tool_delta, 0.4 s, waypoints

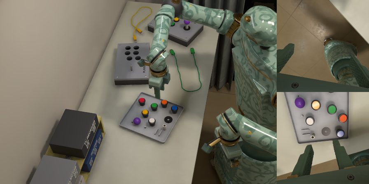R -6 1229 1072, 1 100 -1, 38 0 93, 40. L 206 1158 690, 0 100 0, -26 0 97, 110. Base. Camera 1426, -6 75 66, 100 8 0

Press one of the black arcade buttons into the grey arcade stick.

R578491616500500549500 L500500500
